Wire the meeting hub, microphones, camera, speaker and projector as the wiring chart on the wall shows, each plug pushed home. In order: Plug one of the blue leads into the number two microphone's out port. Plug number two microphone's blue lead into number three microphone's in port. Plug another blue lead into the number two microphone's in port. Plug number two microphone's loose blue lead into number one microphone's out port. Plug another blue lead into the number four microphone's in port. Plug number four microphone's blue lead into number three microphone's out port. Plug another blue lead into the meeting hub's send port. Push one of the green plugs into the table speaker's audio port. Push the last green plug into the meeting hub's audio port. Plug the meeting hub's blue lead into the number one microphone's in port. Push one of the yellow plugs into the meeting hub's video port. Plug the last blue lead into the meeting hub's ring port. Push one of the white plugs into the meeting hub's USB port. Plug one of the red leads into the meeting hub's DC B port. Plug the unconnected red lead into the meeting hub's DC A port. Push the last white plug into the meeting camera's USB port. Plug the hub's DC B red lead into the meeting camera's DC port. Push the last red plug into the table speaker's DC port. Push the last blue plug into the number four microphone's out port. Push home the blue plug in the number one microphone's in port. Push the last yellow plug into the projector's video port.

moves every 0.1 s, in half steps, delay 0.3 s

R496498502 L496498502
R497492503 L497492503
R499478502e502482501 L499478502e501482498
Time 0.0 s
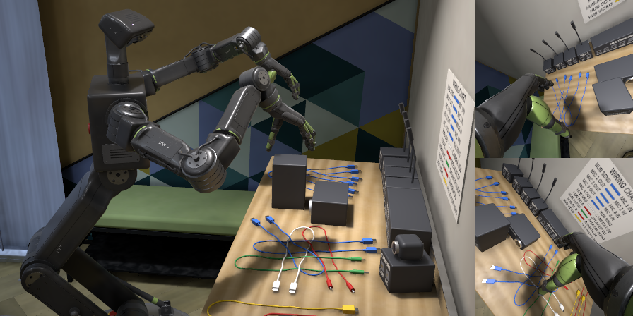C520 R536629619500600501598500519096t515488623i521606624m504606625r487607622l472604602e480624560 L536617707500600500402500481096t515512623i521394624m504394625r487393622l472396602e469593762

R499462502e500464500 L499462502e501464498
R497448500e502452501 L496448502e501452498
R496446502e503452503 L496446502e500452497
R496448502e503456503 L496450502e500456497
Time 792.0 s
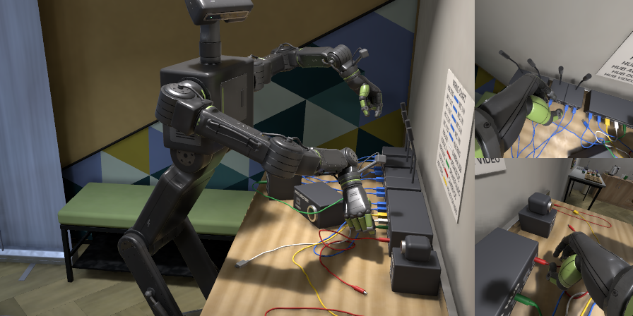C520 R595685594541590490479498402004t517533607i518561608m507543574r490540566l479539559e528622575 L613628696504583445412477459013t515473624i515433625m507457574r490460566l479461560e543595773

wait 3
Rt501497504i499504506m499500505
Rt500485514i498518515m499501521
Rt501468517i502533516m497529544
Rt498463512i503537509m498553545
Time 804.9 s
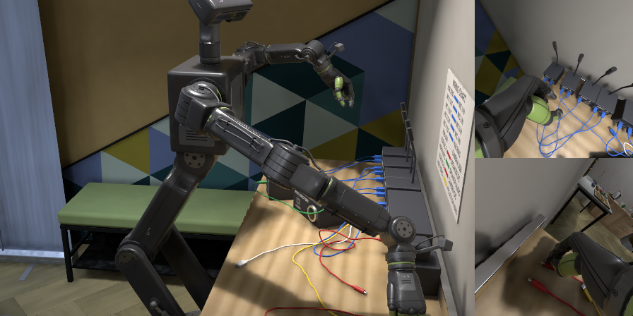C520 R597697500509599495490496401000t514550620i523547623m506553624r490542557l478541552e528617547 L598628729518583448425477438013t515473624i515433625m507457574r490460566l479461560e510595785

R499492502t504508495i500500499m500495496r500499504l500500502
R497486500t501485502i503514502m500509500l501498506
R496482499t501476504i501519504m500514502r500498507l500499504
R497480497i501516503m500513502
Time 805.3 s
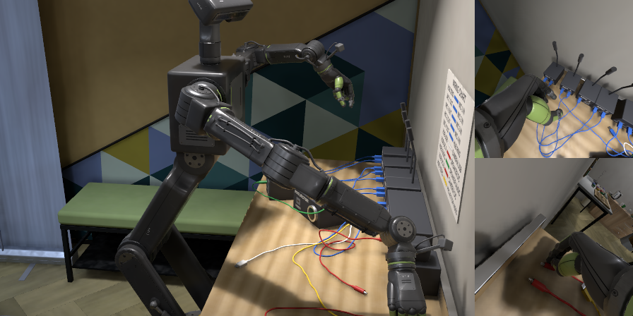C520 R597697501509599496490496401000t514550620i523547623m505553624r490542558l478541552e528617546 L598628729518583448425477437013t515473624i515433625m507457574r490460566l479461560e510595785

R498478499m500507501l500500502
R499480502i499503500r500500502l501499503
R497486500i499500499
R498490499
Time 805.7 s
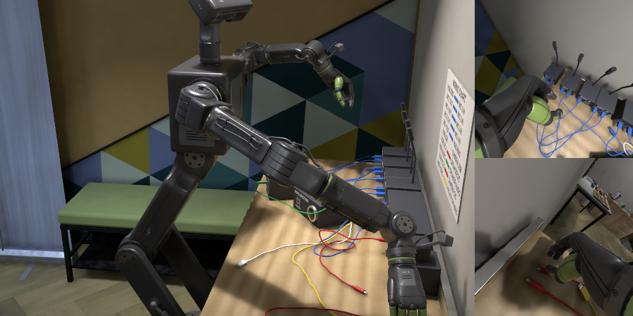C520 R597694500510599495490496401022t515529624i525566626m506567626r490540565l478540557e527615545 L598628729518583448425477438013t515473624i515433625m507457574r490460566l479461560e510595785

Rt500501500i499499499m501499499
Rm501499500
R497498500
hold
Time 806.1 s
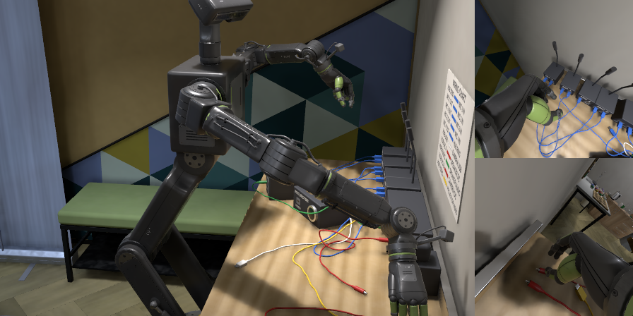C520 R597691500510599495490496401025t515526624i524566626m506567626r490540566l479539560e526613543 L598628729518583448425477437013t515473624i515433625m507457574r490460566l479461560e510595785

hold
R496500510499490502500t500499500m500499499
R497504519497480503500t500507498i500497499m500495498r500500499l500500499
R497510519497480503500t500501500i500499500m500499500l501500500
R497514516497484503500t501511498i499495499m500495499r500500498l500500499
R496518510499490502500t502521493i499490497m499490496r500500497l501500498
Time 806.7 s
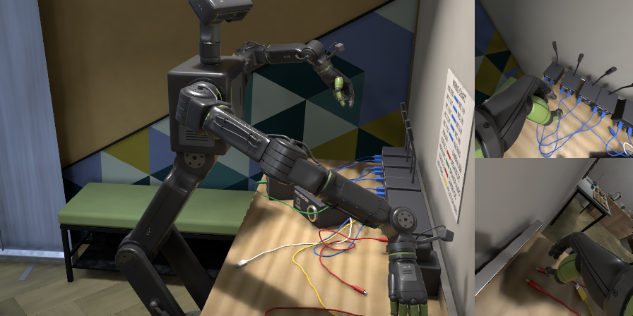C520 R597691501509599495493496400024t515527624i523566625m506566625r490540567l479539560e525612543 L598628729518583448425477437013t515473624i515433625m507457574r490460566l479461560e510595785

R497518503t500497501i500502500m500502500r500500501l500500501
R500516500i501505502m500506502l500500501
R499514502500500500500t499483505r500500502
R497510500t499493502
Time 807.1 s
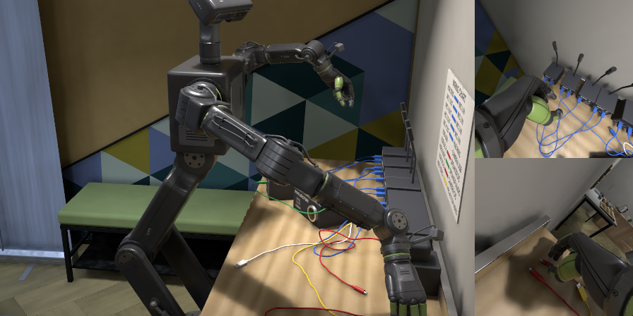C520 R597695504508600494505494400006t516538621i523560624m506560623r490540565l479539559e524612541 L598628729518583448425477437013t515473624i515433625m507457574r490460566l479461560e510595785

hold
hold
Rt499496501
Rt499495501
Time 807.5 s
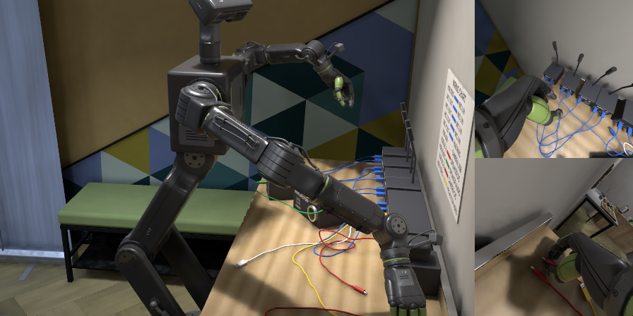C520 R597697504508600494505494400019t515531624i524565626m506565625r490540566l478539560e524614542 L598628729518583448425477437013t515473624i515433625m507457574r490460566l479461560e510595785

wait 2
R499504502t499502501i500494500m500495500
R500504500t499503501
R500504500t500504500i500493499m500495500
Rt501506500i500493500m500495500
Rt501507500i500494500m500495500
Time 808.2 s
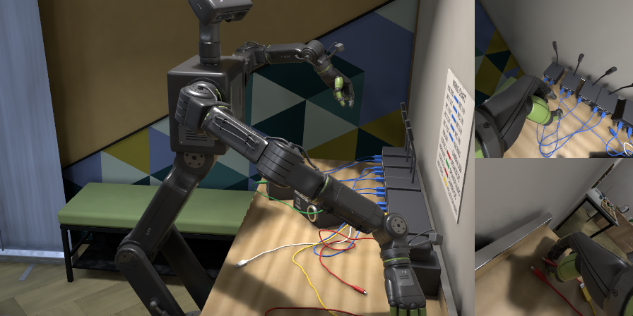C520 R597697504508600495505494400016t515531624i524562626m506563625r490540566l478539560e524614542 L598628729518583448425477438013t515473624i515433625m507457574r490460566l479461560e510595785

Ri500496500m500495500
Rt501504499m500499499
Rt502515495i498492497m500495497r500501498l501501499
Rt503526489i497487494m499490494r500500497l501500497
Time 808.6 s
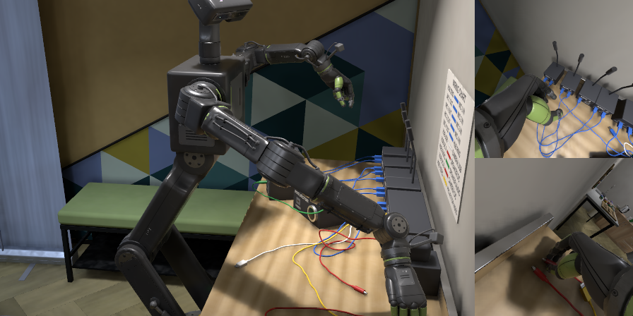C520 R598697505508600495505494400008t514534625i524556626m506558626r490540566l478539560e525614543 L598628729518583448425477438013t515473624i515433625m507457574r490460566l479461560e510595785

Rt505533484i496483492m499486492r500500497l501500497
Rm499486493r500500497l501500497
Rr500500497l501500497
Ri495484493m498486493r500500497
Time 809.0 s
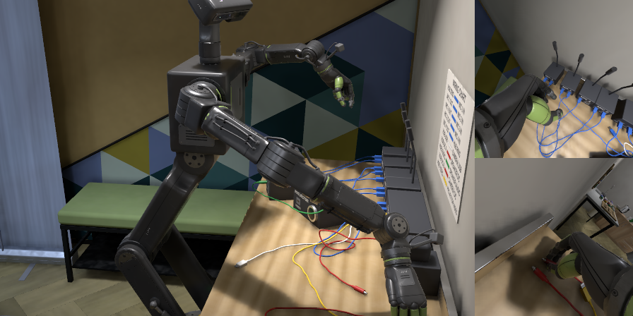C520 R598697505508600495505494400005t514536625i524555626m506557625r490540564l479539558e525614543 L598628729518583448425477438013t515473624i515433625m507457574r490460566l479461560e511595785

Rr500500497l500500498
hold
Rm499485493r500501497l500501498
R497502500
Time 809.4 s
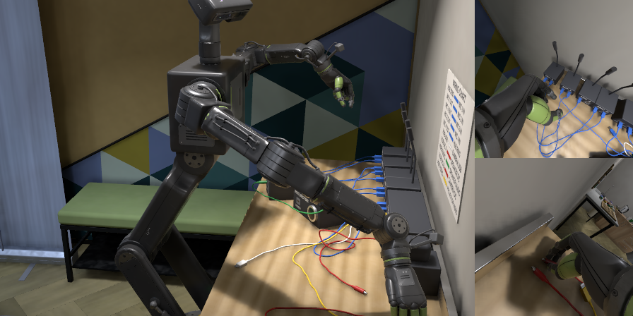C520 R598697505508600494505494400004t514536624i525554625m507557625r490540561l479539554e525614543 L598628729518583448425477438013t515473624i515433625m507457574r490460566l479461560e510595785

R495486503500502500500
R489466509501506498500r500501499l500501499
R475448526504514498500t504522490i496490496m497488494e484454473
R465430541505524497500r500501499l500501499
R452430562507532495500t504520490i496489495m498489494r499501499
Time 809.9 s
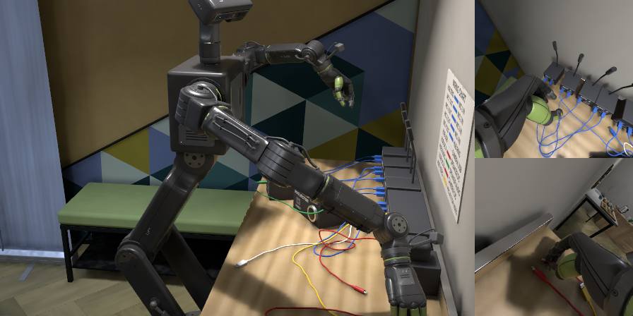C520 R598695505508599494505494400000t515544622i524549624m508555625r490541558l479540552e524613542 L598628729518583448425477438013t515473624i515433625m507457574r490460566l479461560e510595785

R448442579507534495500t505521489i497487494m498488494r499501499
R454460593504530495500t505522489i498486494r499501499
R462474605500524497500r500501499
R469488609498516499500t506519491i501487494m501490494r500501499l500501499
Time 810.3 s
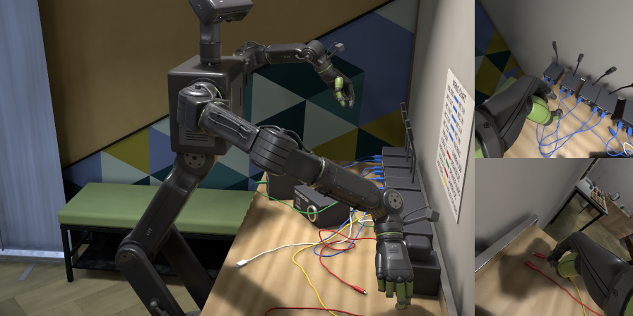C520 R591683513510599496489497401000t513546621i522550625m507553624r490542557l478541551e519603536 L598628729518583448425477437013t515473624i515433625m507457574r490460566l479461560e510595785

R474494612497512500500t504510495i501493497m502495497r500501498l500501498
R477500615497508500500t503501499i501498499m502499499r500501498
R481504613494506500500t502494501i500503501m502502501
R484508613494504500500r500500502l501499502
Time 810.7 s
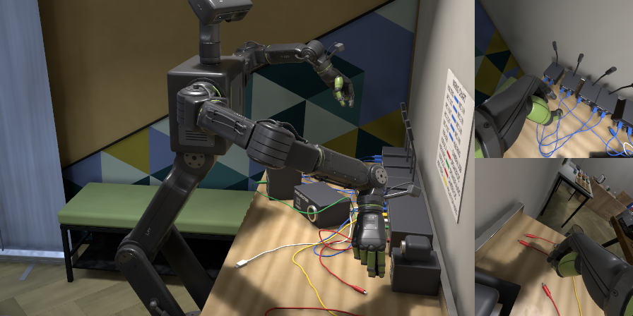C520 R583677534512599494472498404000t513547621i522549625m503552624r490543556l478542551e519600535 L598628729518583448425477438013t515473624i515433625m507457574r490460566l479461560e510595785

R486510614496502502500t501497501i500501501r500499504l501499503e560506562
R488510611496500502500r500499504l501498504e563496573
R491510611496500502500t500496502i500501501m500497501r500497510l501497509e561490579
R495510612497500503500t500498502e560488592
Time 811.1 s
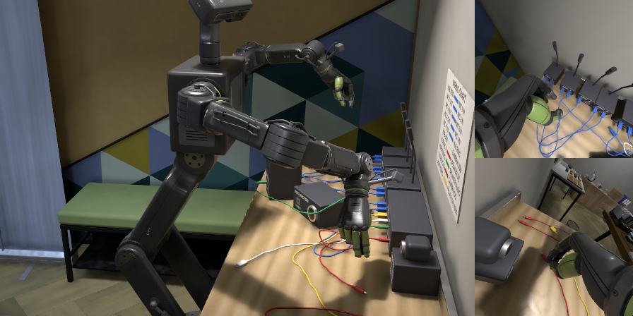C520 R579678559512599490467494406000t514543621i524550625m505554625r490543555l478542550e528603543 L598628729518583448425477437013t515473624i515433625m507457574r490460566l479461560e510595785

R502508610499496504500i500499500r500499506l500499505e555492598
R519504604502492504500t501502501i500499500e540502588
R532506594506488505500t501501500i499498499m501499499e530514582
R536510565506488505500t502511496i498494497m500494496r500500499l500501499
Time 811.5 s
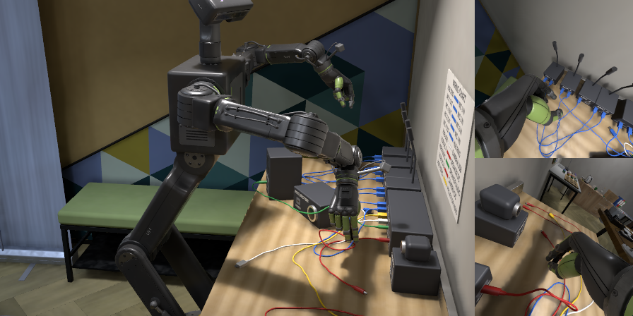C520 R577681583510599486467490406000t514540623i524552626m506552626r490540564l479539558e541602560 L598629729518583448425477437013t515473624i515433625m507457574r490460566l479461560e510595785

R519508524t503522490i497489495m499489493r500500497l501500497
R502504501503498500500t503521491i498492496m499490495l501501497
Rt502511496i499498499m500495498r500500497
Rt502501500i500503501m501500501r500500497l501501497
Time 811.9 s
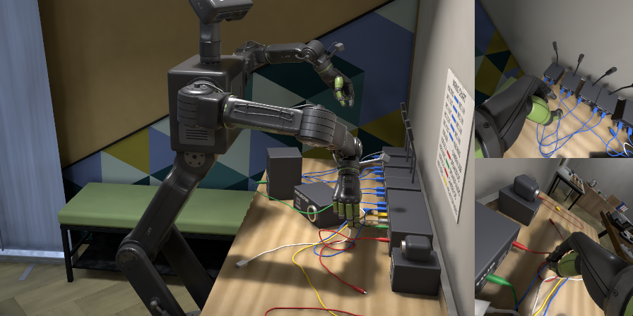C520 R584682603507599489474491404000t514540624i523548625m506550625r490540566l479539559e549603578 L598628729518583448425477437013t515473624i515433625m507457574r490460566l479461560e510594785

Rt501501499i501504501r500500497l500500498
Rt501501499i502506502l500500498
Rt500494501i502511503m500496495
Rt500476504i501531505m499489481r500500501l501500500
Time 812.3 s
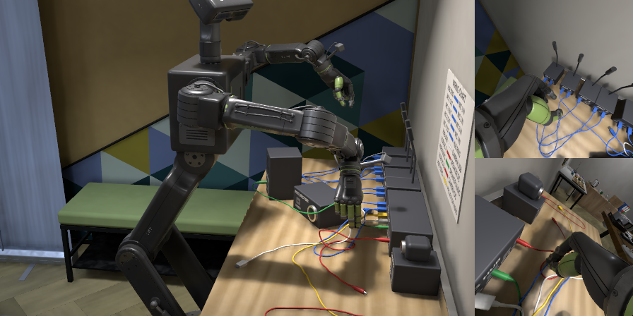C520 R584683603507599490475492403000t514541624i523547624m506549625r490540562l479540556e549603578 L598628729518583448425477438013t515473624i515433625m507457574r490460566l479461560e510594785

Rt499466503i496547501m499490463r500500503l501500502
Rt500458498i493545497m501499458r500500504l500500502
Rt501468495m501504473r500500504
Rt501480496i495515496l500500502
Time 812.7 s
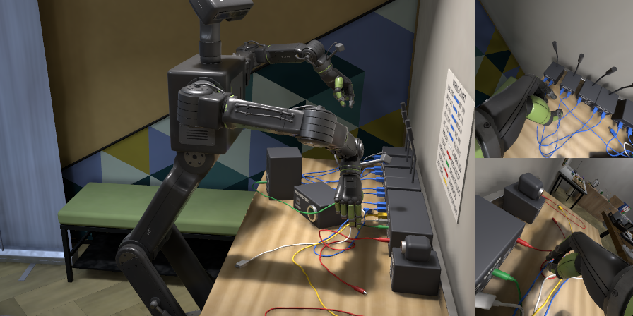C520 R584683603507599490475492403003t514533625i525558628m505544618r490540560l479540554e549603578 L598628729518583448425477437013t515473624i515433625m507457574r490460566l479461560e510594785

Ri497508497m500502496r500500502l500500502
hold
Rl500500502
Ri499501500
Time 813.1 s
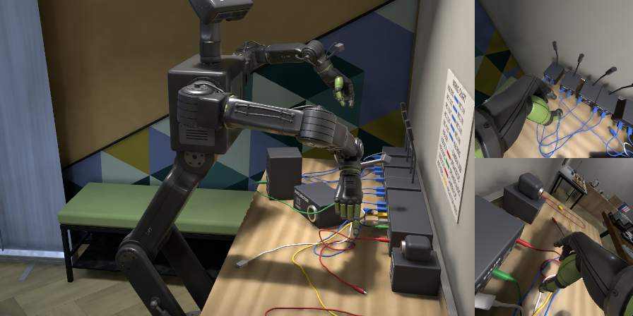C520 R584683603507599490475492403066t515491623i518600626m506542577r490540565l479540556e549603578 L598628729518583448425477438013t515473624i515433625m507457574r490460566l479461560e510594785

hold
Rl500499501
hold
R498498490t500512502i500488502
R501496474501500498500
R505492449501498496500t500513501i500486500
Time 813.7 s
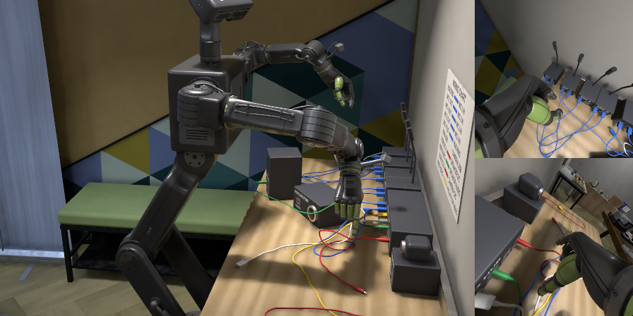C520 R584683603507599490475492403072t515488623i515606624m506544575r490540566l479539559e549603578 L598628729518583448425477438013t515473624i515433625m507457574r490460566l479461560e510594785

R506488423501498493500t500509497i500489492
R506486407501498493500t500509491i500488486
R507484400499496492500t501511485i501489484
R504484395501496490500t501510485i501490490
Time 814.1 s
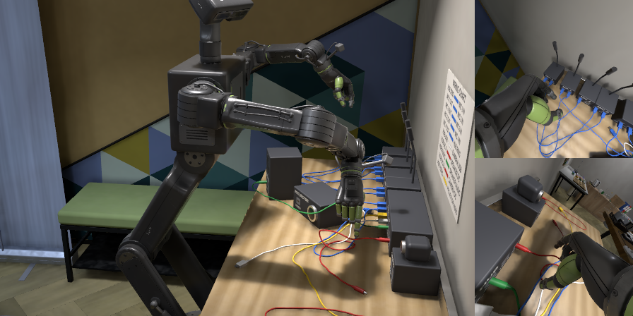C520 R585683598509599490476493403053t515500625i515593625m506544575r490540566l478539560e547602573 L598628729518583448425477438013t515473624i515433625m507457574r490460566l479461560e510594785

R501482395499498489500t501511490i501490496
R499482394498498487500t501512495i501491499
R498480395496498486500
R495484395496500486500t500503499i500496499
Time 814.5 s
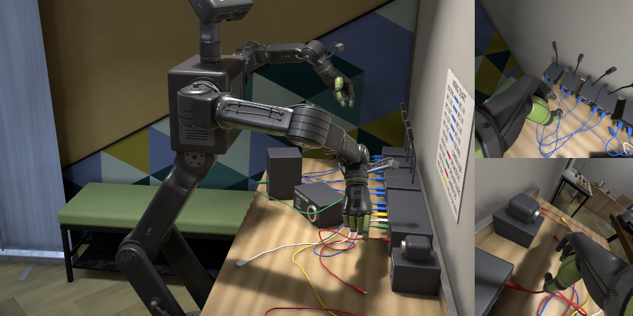C520 R587680577515598491477495403031t516514611i516577609m506544575r490540566l478539560e540597558 L598628729518583448425477438013t515473624i515433625m507457574r490460566l479461560e510594785

R497488394497500485500i500498500
R499496394499500486500t500499500e442510447 Le502500501
R502502393499500486500t500502500i500499500e446520453
R508516396498498487500t501500500e458516466
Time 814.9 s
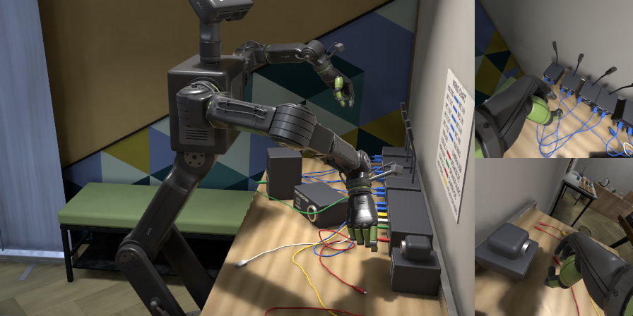C520 R587676555525596489478495403016t517525606i517568608m506543575r490540566l479539560e530593544 L598628729518583448425477438013t515473624i515433625m507457574r490460566l479461560e510594785

R514528401499498489500t500504499i501494498m500500498r500500499l500500499
R518540409501498490500t500502500i500499500m501500500r499500500
R516548421501498490500t500506499i501494498m500500499r500501499
R512548444501498493500t501501501i500502501m500500501r500500501l501500500
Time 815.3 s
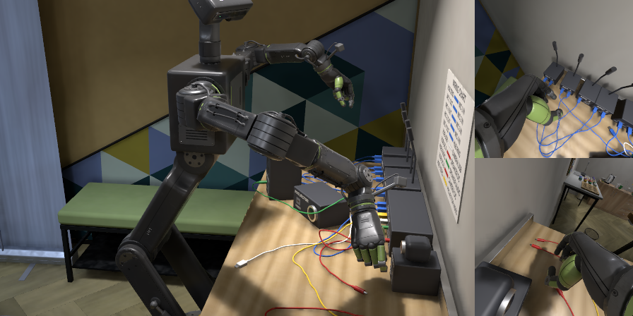C520 R588677532534593489478496403015t517525606i517567608m506543575r490540566l479539560e518595535 L598628729518583448425477438013t515473624i515433625m507457574r490460566l479461560e510594785

R505540470501500496500
R502524489500500497500
Rt500499500
R499500502 L497498500
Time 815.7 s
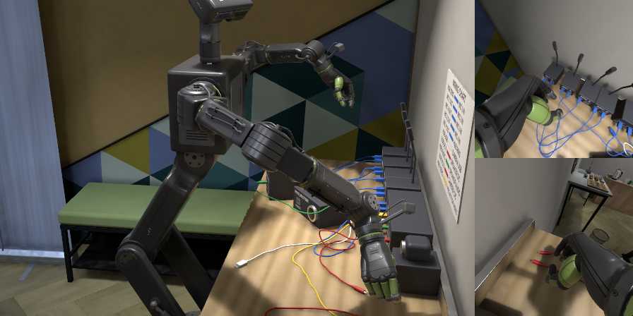C520 R592687515540591490479498402009t517529606i518563607m506543574r490540565l479539559e516601534 L598628729518583448425477437013t515473624i515433625m507457574r490460566l479461560e510595785

hold
hold
hold
R497488500
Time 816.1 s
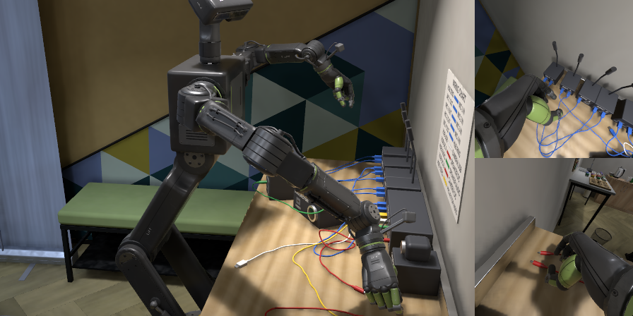C520 R593690514541591490479498402012t518528607i518566608m506543574r490540566l479539559e517604534 L598628729518583448425477437013t515473624i515433625m507457574r490460566l479461560e510595785

R497480500
hold
R499496502
R500508500
R498514499
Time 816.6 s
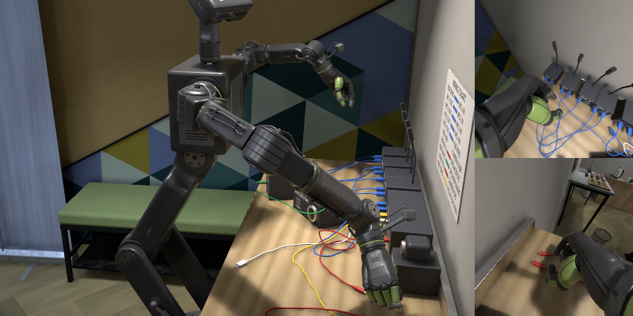C520 R593689514541591490479498402012t518528607i518566608m506543574r490540566l479539559e516603534 L598628729518583448425477437013t515473624i515433625m507457574r490460566l479461560e510595785

R497510500
hold
hold
hold
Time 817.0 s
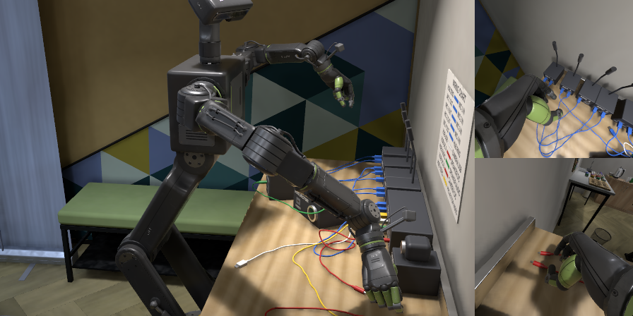C520 R593690514541591490479498402012t518528607i518566608m506543574r490540566l479539559e517603534 L598628729518583448425477437013t515473624i515433625m507457574r490460566l479461560e510595785

hold
R513508498t500502499i500497499
R528518498500502500500t500508497i501492497m500500498r500501498l500501498
R535528499t500504499i500496499m500500499r500500499l500501500
R534532498t500509497i501492497m500500497r500500498l500500498
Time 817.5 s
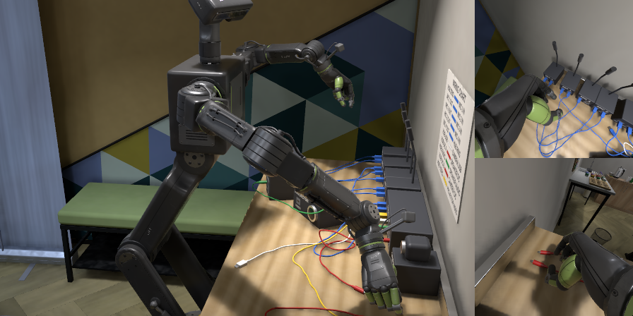C520 R593691514541591490479498402012t518528607i518566608m506543574r490540566l479539559e517604534 L598628729518583448425477438013t515473624i515433625m507457574r490460566l479461560e510595785

R521530497t500497502i500504502m500500501r500500501l500500501
R507526498
R498522499500500497500i499505502
R497518500
